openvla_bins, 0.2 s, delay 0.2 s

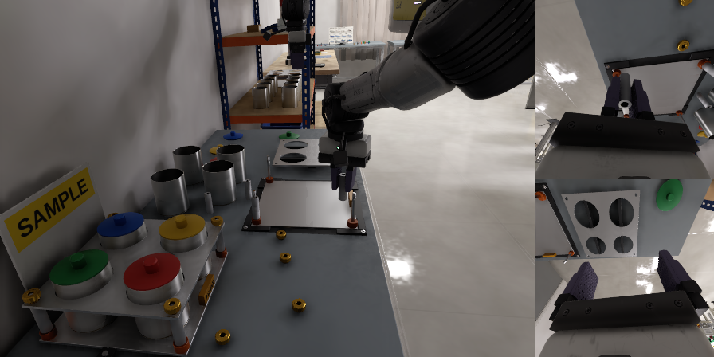R 101 -400 1188, 6 90 42, 0 -42 91, 94. L 161 9 728, 5 91 42, -89 -14 42, 17. Base. Camera 471, -5 -90 -42

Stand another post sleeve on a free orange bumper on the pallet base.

128 128 128 128 128 128 255 135 121 134 130 126 128 26 128 128 128
